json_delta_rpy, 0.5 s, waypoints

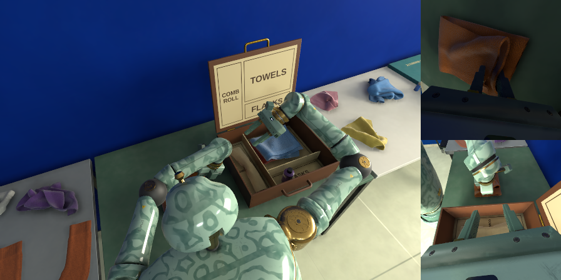R 499 -310 213, 6 80 -60, 99 5 16, 49. L 495 -81 39, 1 45 -89, 1 -89 -45, 24. Base. Camera -30 48 924, 62 -22 -75, -38 -92 -5

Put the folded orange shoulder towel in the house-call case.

{"right": {"position": {"x": -0.1, "y": 0.1, "z": 0.1}, "rotation": {"roll": -0.1, "pitch": 0.0, "yaw": 0.0}}, "left": {"position": {"x": 0.1, "y": -45.0, "z": 10.0}, "rotation": {"roll": -20.9, "pitch": -2.5, "yaw": -0.3}}, "base": {"forward": 0.1, "left": 0.0, "turn_left": 0.0}}
